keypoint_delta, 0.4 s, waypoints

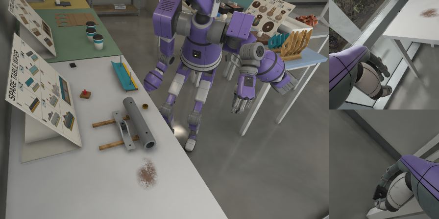R -109 1102 1101, 0 100 0, -77 0 -64, 27, tips 15 22 125, 24 63 125, 6 64 125, -10 43 55. L 344 525 643, -1 100 0, 10 0 99, 18, tips 15 -30 124, 24 -63 126, 6 -63 126, -10 -40 66. Base. Camera 1428, 8 66 75, 99 -11 0

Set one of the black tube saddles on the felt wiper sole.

R501499500488500490511500509t502521495i499491498m500491496r500500500 L502500499499501496500501505i500500500r500501499 B502543431
